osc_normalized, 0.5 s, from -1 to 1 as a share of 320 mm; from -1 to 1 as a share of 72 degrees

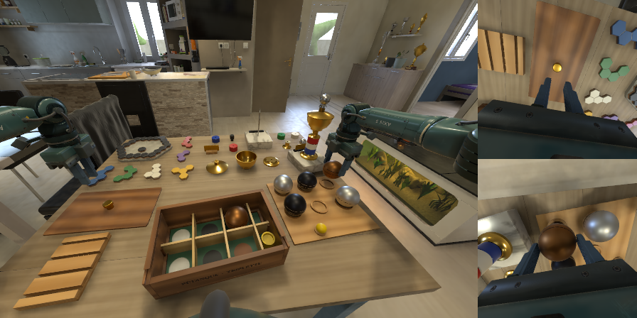R 575 -431 102, -1 0 -100, -99 -12 1, 72. L 551 407 152, 0 1 -100, 100 -2 0, 26. Base. Camera 118 -11 486, 82 -9 -57, -11 -99 0

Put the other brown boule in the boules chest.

[-0.150, 0.248, 0.206, 0.005, 0.001, 0.254, -0.12, 0.000, 0.000, 0.000, 0.000, 0.000, 0.000, 0.53, 0.000, 0.000, 0.000]
